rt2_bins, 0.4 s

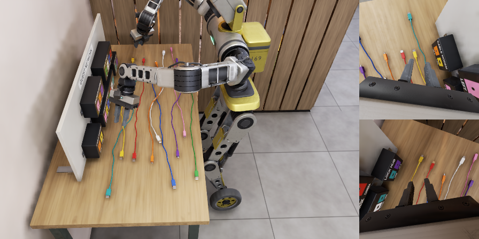R 439 -278 180, 24 -41 -88, -86 -52 1, 26. L 533 270 166, 27 39 -88, 82 -58 0, 27. Base. Camera 403 1137 1039, -9 -69 -72, -99 13 0

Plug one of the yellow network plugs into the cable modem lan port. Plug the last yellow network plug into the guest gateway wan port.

0 148 91 83 108 115 77 194 133 132 89 148 114 177 191 128 128 128
